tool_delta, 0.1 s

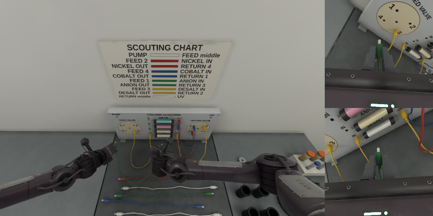R -7 699 339, -1 74 68, 92 27 -28, 12. L -244 672 337, 19 67 72, 83 -49 25, 12. Base. Head 0 48. Camera 852, 0 74 67, 100 0 0

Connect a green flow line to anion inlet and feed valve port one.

R501454526517495489488 L525513519484493509488 B500500500 E501500
